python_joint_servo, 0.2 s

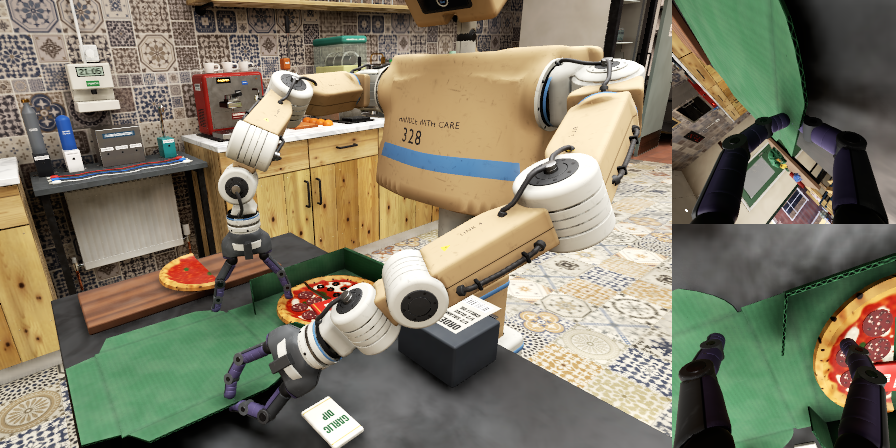R joints 95 -7 -125 47 -65 26 -10, 488 -114 40, 0 0 -100, -94 35 0, 126, tips 0 -73 147, 0 70 148. L joints 72 21 -104 56 -9 6 52, 628 103 36, 57 -59 -58, 1 70 -71, 0, tips 0 16 144, 0 -1 144. Torso joints 547. Base. Camera 784 592 465, -55 -76 -35, -80 60 -4
right.servo_j([1.649, -0.129, -2.182, 0.816, -1.135, 0.455, -0.181])
right.gripper.move(0.126)
right.move_thumb(0.000, -0.073, 0.147)
right.move_index(0.000, 0.070, 0.148)
left.servo_j([1.261, 0.374, -1.810, 0.977, -0.163, 0.112, 0.906])
left.gripper.move(0.000)
left.move_thumb(0.000, 0.016, 0.144)
left.move_index(0.000, -0.001, 0.144)
torso.move(0.547)
base.move(0.000, 0.000, 0.000)

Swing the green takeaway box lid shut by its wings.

right.servo_j([1.714, -0.106, -2.133, 0.877, -1.182, 0.451, -0.153])
right.move_thumb(0.000, -0.076, 0.146)
right.move_index(0.000, 0.074, 0.147)
left.servo_j([1.265, 0.373, -1.812, 0.981, -0.169, 0.104, 0.907])
left.move_thumb(0.000, -0.004, 0.135)
left.move_index(0.000, 0.025, 0.127)
